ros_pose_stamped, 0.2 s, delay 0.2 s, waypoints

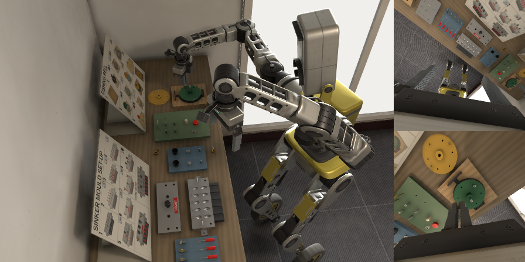R 261 -579 938, 1 0 -100, -81 -58 -1, 7. L 446 41 1303, 0 0 -100, 0 -100 0, 110. Base. Camera 861 649 2166, -31 -58 -76, -86 50 -3
right_pose: {position: {x: 0.2609, y: -0.5794, z: 0.9385}, orientation: {x: -0.889, y: 0.457, z: -0.002, w: 0.003}}
right_gripper: {position: 0.0065}
left_pose: {position: {x: 0.4463, y: 0.0405, z: 1.3028}, orientation: {x: 1.000, y: 0.000, z: 0.001, w: 0.001}}
left_gripper: {position: 0.1100}
base: {forward: 0.0000, left: 0.0000, turn_left: 0.000}

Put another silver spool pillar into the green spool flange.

right_pose: {position: {x: 0.2030, y: -0.6093, z: 0.8985}, orientation: {x: -0.890, y: 0.457, z: 0.000, w: -0.001}}
right_gripper: {position: 0.0005}
left_pose: {position: {x: 0.4454, y: 0.0406, z: 1.3029}, orientation: {x: 1.000, y: 0.000, z: 0.001, w: 0.001}}
base: {forward: -0.0001, left: 0.0000, turn_left: 0.001}
